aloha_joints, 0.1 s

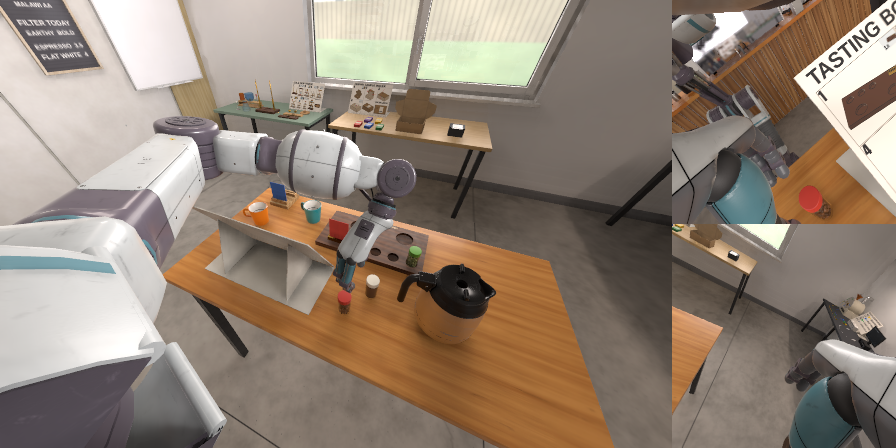R joints 22 76 48 116 84 -103 16, 483 -579 1299, 0 0 -100, 100 0 0, 119, tips 21 -14 152, 30 130 154, 6 130 155. L joints 107 57 -94 116 116 -99 -115, 486 243 970, 1 -1 -100, 100 8 1, 52, tips 21 -21 153, 29 -95 155, 6 -94 154. Torso joints 477. Base. Head 39 41. Camera 183 53 1447, 58 48 -66, 64 -77 0
[1.873, 0.994, -1.643, 2.027, 2.027, -1.729, -2.010, 0.44, 0.021, -0.021, 0.153, 0.029, -0.095, 0.155, 0.006, -0.094, 0.154, 0.387, 1.323, 0.836, 2.026, 1.463, -1.791, 0.275, 1.00, 0.021, -0.014, 0.152, 0.030, 0.130, 0.154, 0.006, 0.130, 0.155, 0.477, 0.000, 0.000, 0.000, 0.688, 0.723]

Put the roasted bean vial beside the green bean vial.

[1.817, 1.001, -1.682, 2.064, 1.941, -1.714, -2.073, 0.44, 0.021, -0.021, 0.153, 0.029, -0.095, 0.155, 0.006, -0.094, 0.154, 0.385, 1.320, 0.834, 2.026, 1.460, -1.790, 0.272, 1.00, 0.021, -0.014, 0.152, 0.030, 0.130, 0.154, 0.006, 0.130, 0.155, 0.478, 0.000, 0.000, 0.000, 0.688, 0.723]
